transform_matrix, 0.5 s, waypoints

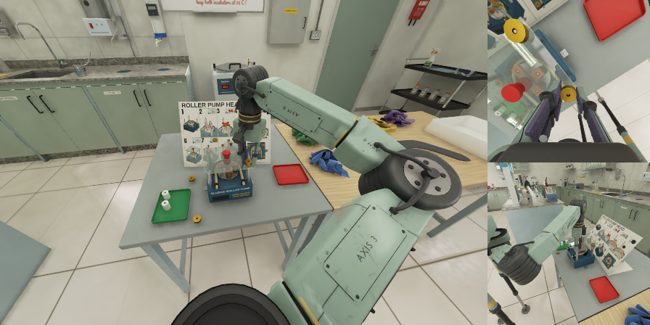R 658 -107 958, 0 0 -100, -59 -80 0, 25. Base. Camera 239 -15 1311, 75 -13 -65, -18 -98 0
matrix: 0.804 -0.594 -0.002 0.658 -0.594 -0.804 -0.002 -0.107 -0.001 0.003 -1.000 0.958; gripper: 0.025
base: 0.000 0.000 0.000

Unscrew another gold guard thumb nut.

matrix: 0.874 -0.486 0.000 0.659 -0.486 -0.874 0.002 -0.106 -0.001 -0.002 -1.000 0.958; gripper: 0.040
